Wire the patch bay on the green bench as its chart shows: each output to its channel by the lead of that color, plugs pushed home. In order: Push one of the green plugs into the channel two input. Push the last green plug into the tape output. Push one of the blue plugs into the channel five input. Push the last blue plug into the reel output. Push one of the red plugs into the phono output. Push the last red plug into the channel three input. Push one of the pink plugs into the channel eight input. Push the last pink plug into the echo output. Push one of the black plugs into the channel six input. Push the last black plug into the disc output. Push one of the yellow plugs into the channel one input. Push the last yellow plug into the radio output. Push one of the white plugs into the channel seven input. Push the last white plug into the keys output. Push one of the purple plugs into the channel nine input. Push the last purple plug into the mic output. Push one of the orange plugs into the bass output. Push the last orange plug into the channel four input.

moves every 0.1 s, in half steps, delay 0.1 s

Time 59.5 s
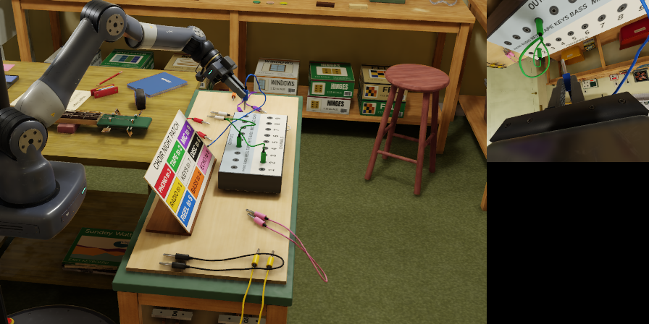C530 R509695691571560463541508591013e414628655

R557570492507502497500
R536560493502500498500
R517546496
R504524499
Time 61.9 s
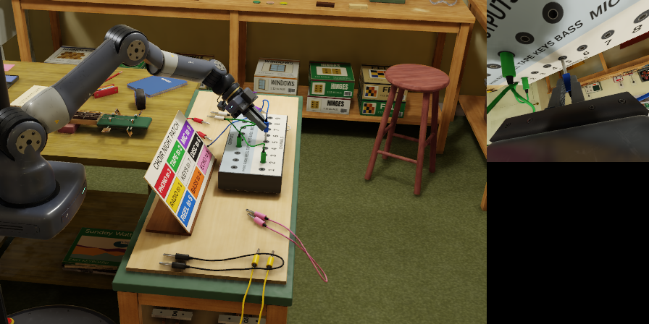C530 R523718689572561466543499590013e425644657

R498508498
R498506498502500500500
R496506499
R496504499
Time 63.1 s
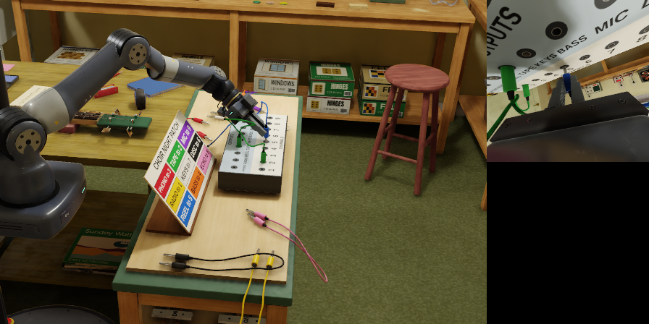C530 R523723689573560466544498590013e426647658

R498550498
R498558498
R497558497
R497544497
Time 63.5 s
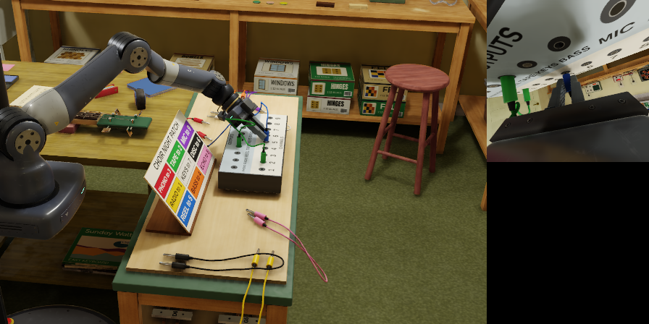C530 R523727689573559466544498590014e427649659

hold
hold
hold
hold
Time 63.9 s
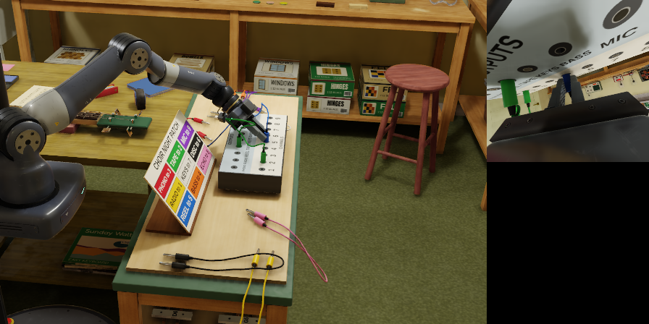C530 R523727689573559466544498590014e427650659

R495524497
R495514497
R495504497
R494498499
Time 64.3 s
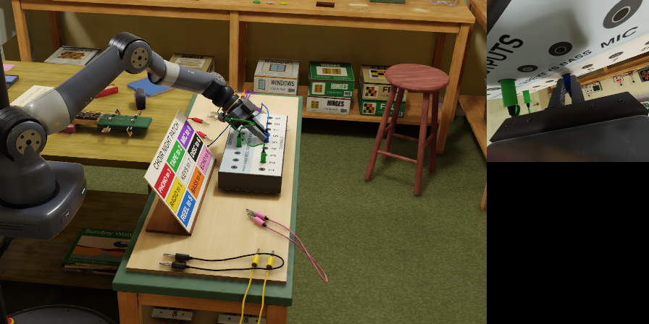C530 R523727688573559466543498590014e427649659

R494494499
hold
hold
R494496499502500502510
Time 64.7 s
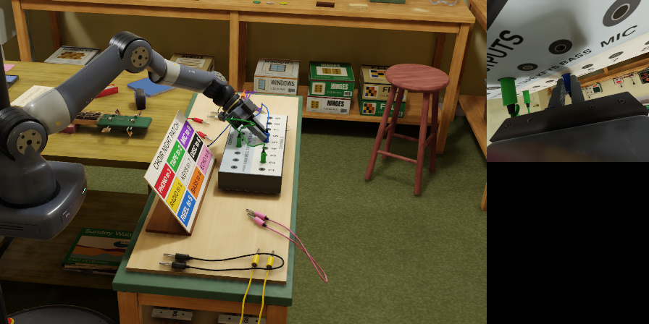C530 R523727688572561467543498590013e427648658

R494498499
R496498499
hold
hold
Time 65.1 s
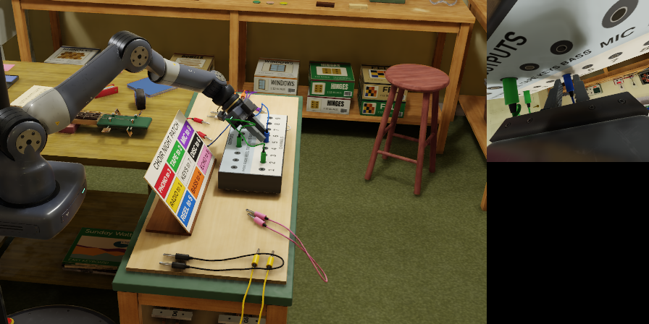C530 R523727689572561467543498590024e427648658

hold
hold
hold
R489490502
R478478508
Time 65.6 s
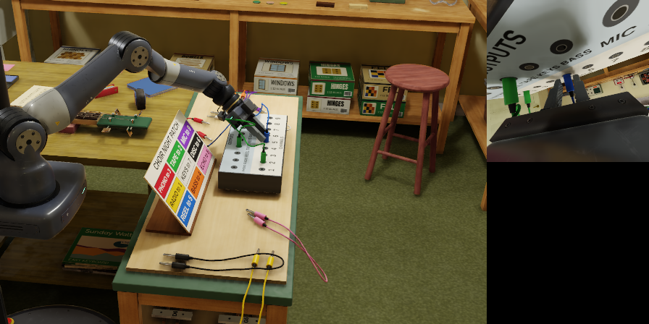C530 R523727689571562467543498590024e426647658

R462458516
R444442523
R428426530500498502500
R415424533498492510500
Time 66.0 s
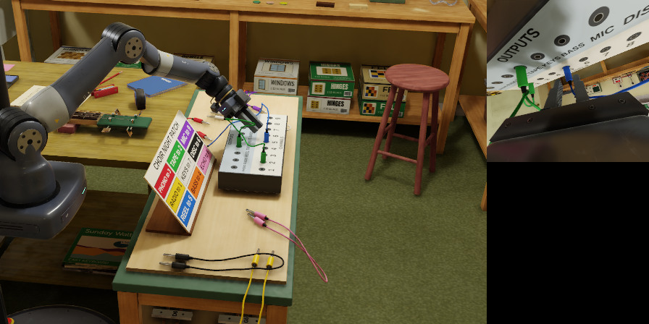C530 R513717693572562467543498590024e418637659

R406452529495478525500
R398484527492464539500
R405506525490458545500
R418516521490458547500
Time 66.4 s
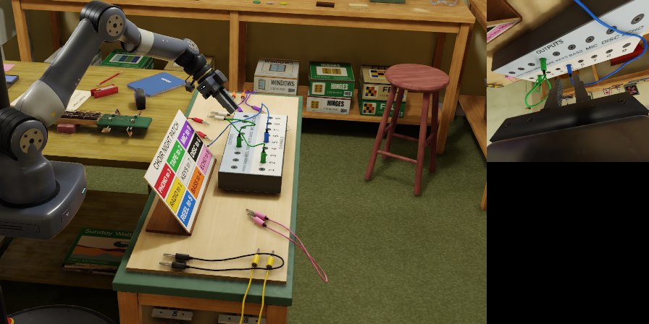C530 R493709700563574477523510597024e408623655

R428520519490458547500
R439520520490458547500
R451522518490458547500
R462526516490458547500
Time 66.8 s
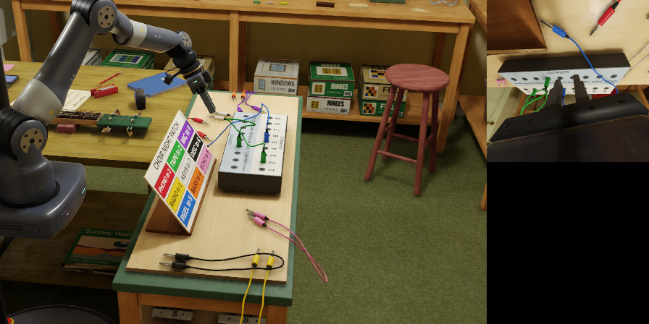C530 R478713704539591487487519597024e407621653

R479532514492458547500
R493538513492458547500
R506546509490458547500
R514552503491460543500
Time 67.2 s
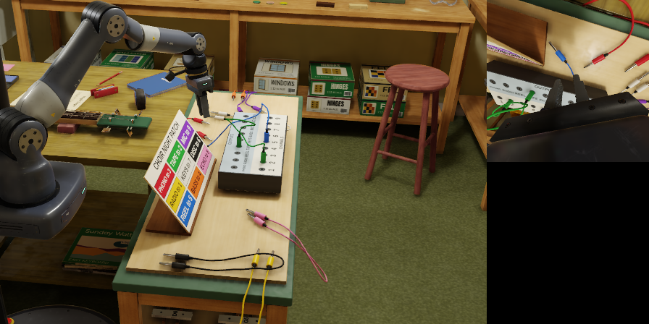C530 R474720708509599488451514586024e417634658

R519558496492464537500
R518558492493470531500
R509550488495480522500
R499538484497488512500
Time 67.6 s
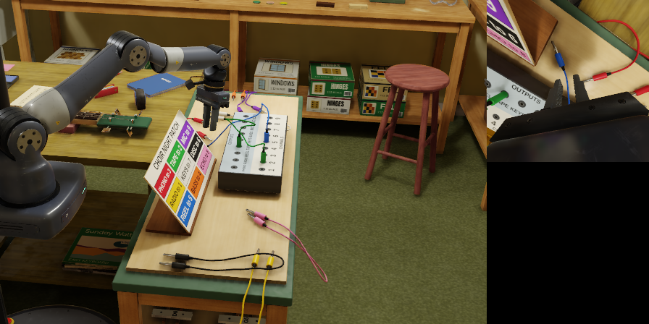C530 R478733707486597482429503570024e428655661

R495522487
R495510493
R497502497500500500500
R498500498
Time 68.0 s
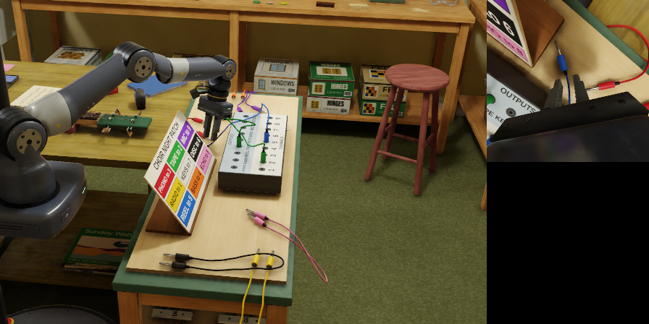C530 R478737705483597481426501567024e428656661

hold
hold
hold
R492498490
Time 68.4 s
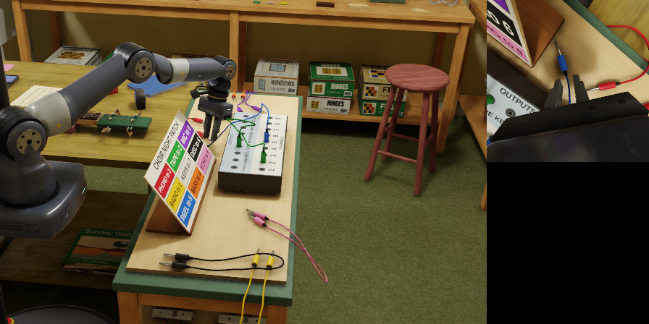C530 R478738705483597480426500567024e428657661

R485500483500498502500
R479504473497496503500
R476510468495496505500
R481516473
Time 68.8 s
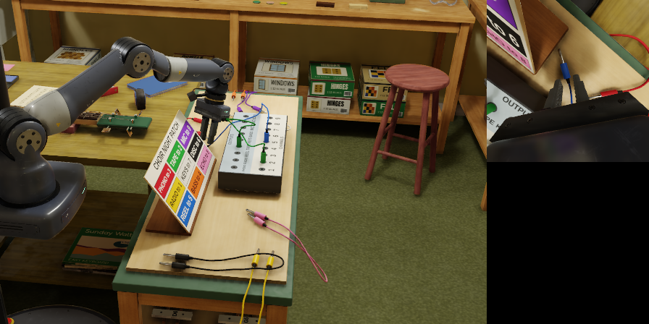C530 R474739700481596478424500566024e427651660

R487522483498498502500
R493520492
R497516497
R498510498
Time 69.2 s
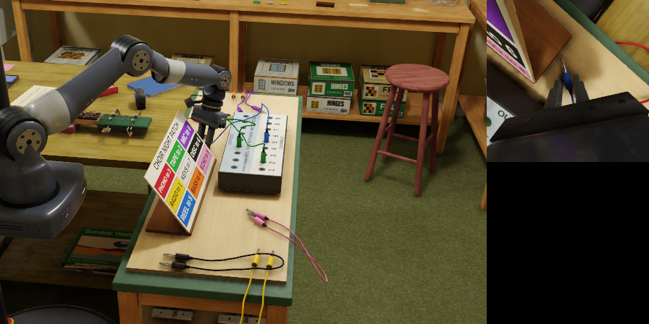C530 R473744698480595477424500565024e428652660

hold
hold
R498498498500500500476
hold
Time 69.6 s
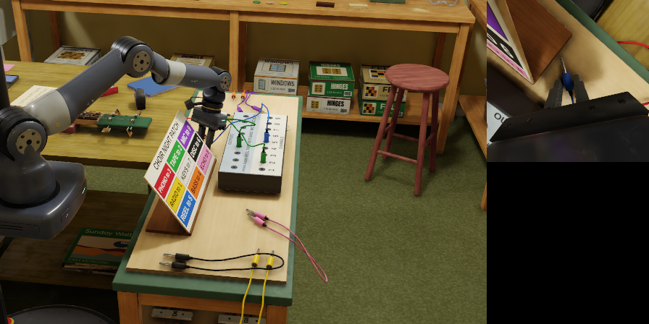C530 R473744698480595477424500565020e428652660

hold
hold
hold
hold
R498484500
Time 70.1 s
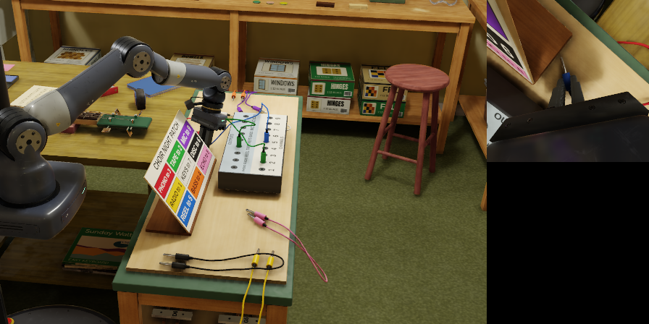C530 R473744698480595477424500565013e428652660

R498466500
R498438500
R498412498
R498386498
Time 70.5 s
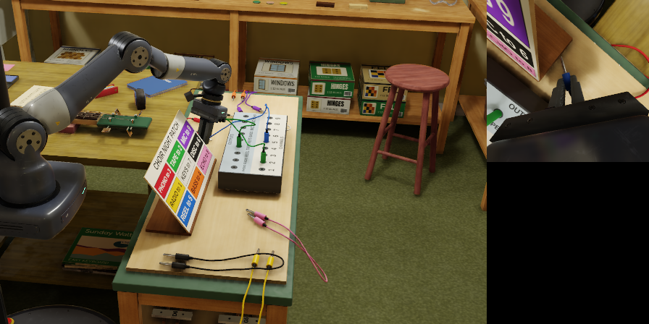C530 R473732698480595477424500565013e426646658

R498374498502500500500
R498374498504500501500
R499372496506496499500
R501370494513492497500
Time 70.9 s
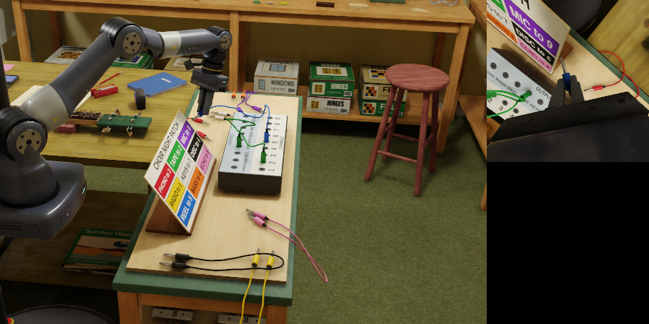C530 R473704698481596480423498564013e422635654

R504374491522488494500
R512382484535482491500
R520396476545476489500
R530428464552472488500
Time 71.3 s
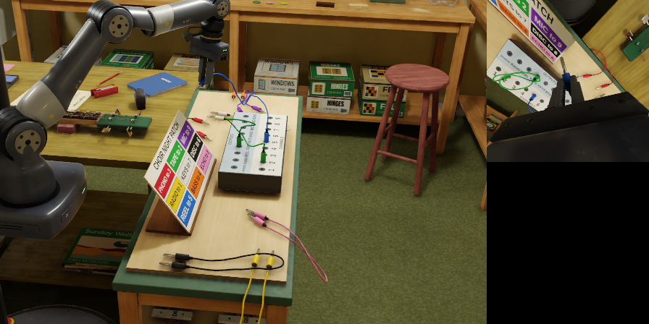C530 R475682696487599498416490554013e417624646

R540472455552470487500
R548508447554470487500
R551532443552472488500
R551550443550474488500
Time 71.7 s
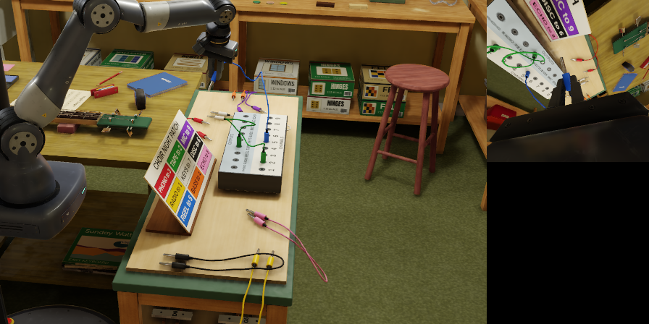C530 R486679685492592539405481525013e415611626

R546558448546474487500
R541562451544474487500
R536562457545474489500
R530560464550474488500
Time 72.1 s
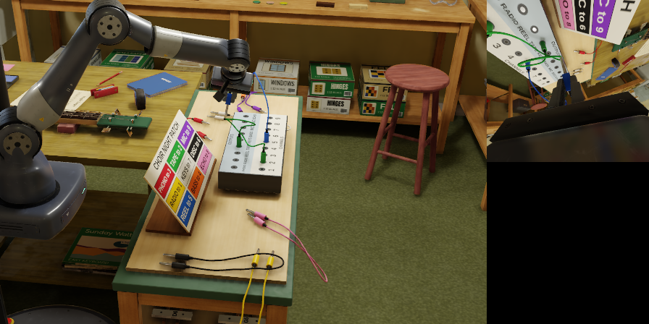C530 R495691675490577563401484503013e422615619

R525562471550472488500
R517566479545474489500
R509568488539478490500
R502562492526486493500
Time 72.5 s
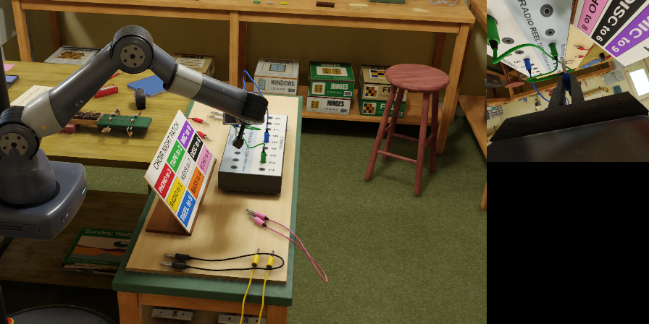C530 R500707670480549585402497478013e440634611

R499546496511494496500
R498528498
R498512498500500498500
R498502500
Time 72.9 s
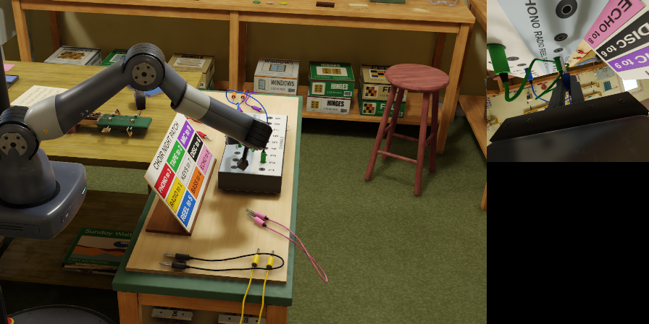C530 R501714669478545587403500476013e444640610

hold
R498498500
hold
hold
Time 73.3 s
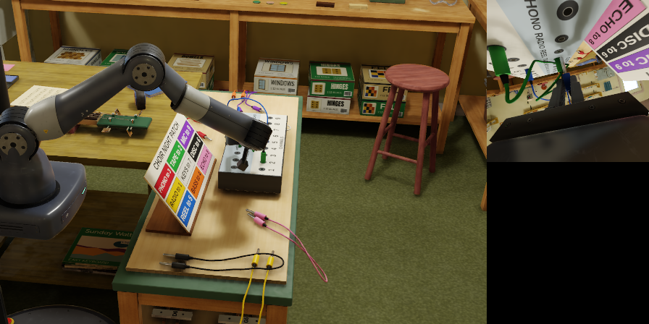C530 R501714669478545587403500476013e444640610

hold
hold
hold
hold
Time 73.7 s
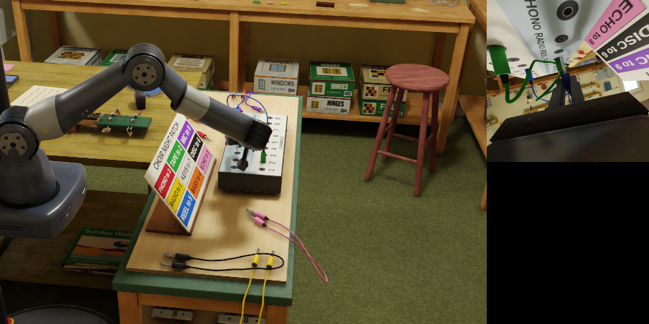C530 R501714669478545587403500476013e444640610

hold
hold
hold
hold
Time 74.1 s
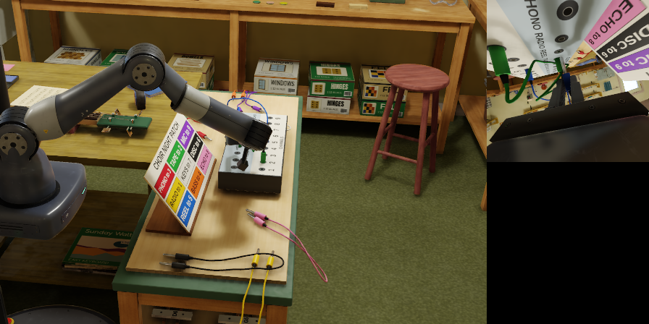C530 R501714669478545587403500476013e444640610

hold
R492496498
R486496499
R478496499
R472496498
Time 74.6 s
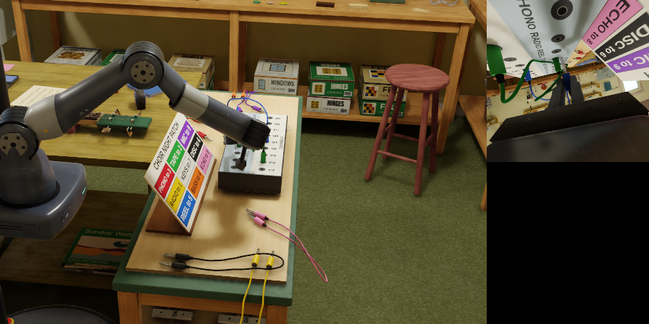C530 R498714669479545587403500476013e443638610

R470498498500498502500
R472502498
R486508497
R502510498
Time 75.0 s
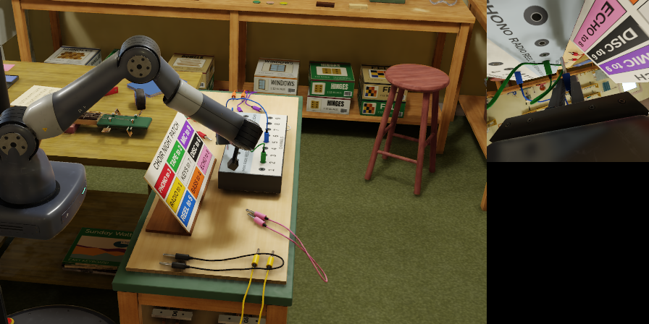C530 R493715669477545586403499475013e441635610

R516508499
R524502501
R526498502500502500500
R522498501
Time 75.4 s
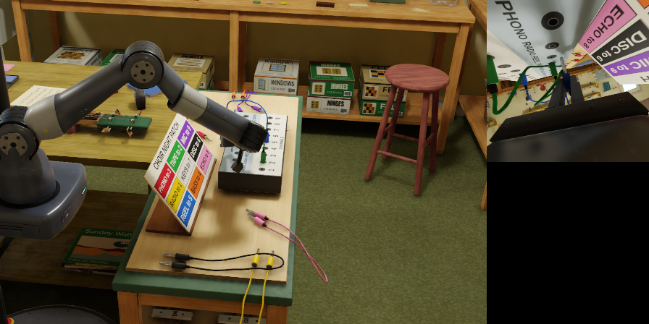C530 R498716670477545586403499475013e443639611

R514498501
R508498500
hold
R500498498
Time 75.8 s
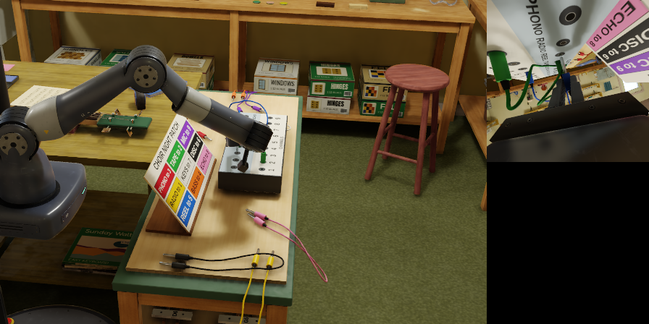C530 R501716670478545586403499476013e445641611

hold
hold
hold
hold
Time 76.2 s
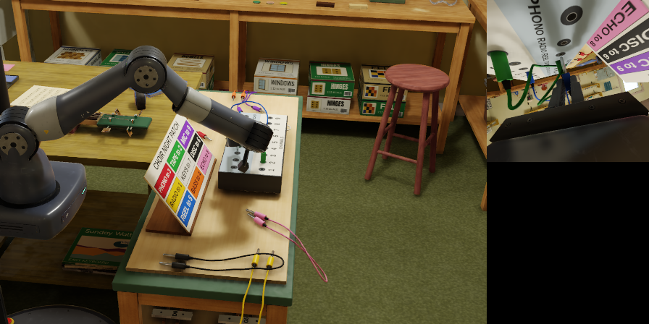C530 R501716670478545587403499476013e445642611

hold
hold
hold
R498498500502500500500
hold
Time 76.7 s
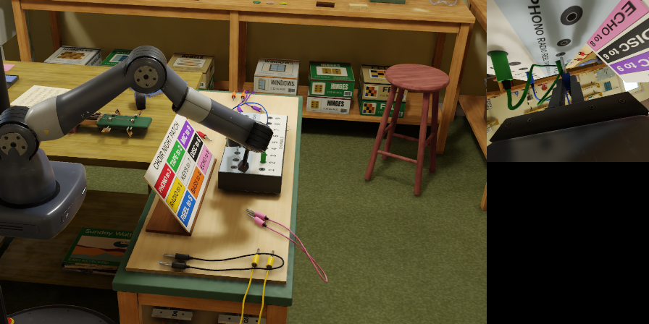C530 R501716670478545587403499476013e445642611

hold
R497498497
R497500497
R498504500
R498506500
